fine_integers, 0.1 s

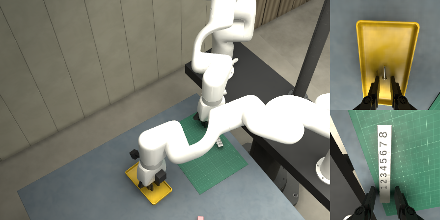R 344 -83 28, 0 0 -100, 94 -34 0, 40. L 677 -10 29, 7 4 -100, -99 -9 -7, 22. Camera 997 572 1451, -32 -47 -83, -79 61 -4
34421,-8263,2833,-25735,-17987,57,3955,67681,-967,2933,-22696,20655,-356,2178

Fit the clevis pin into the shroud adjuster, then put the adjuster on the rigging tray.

34390,-8276,2792,-25735,-17980,24,3954,67724,-1070,2942,-22677,20668,-399,2178
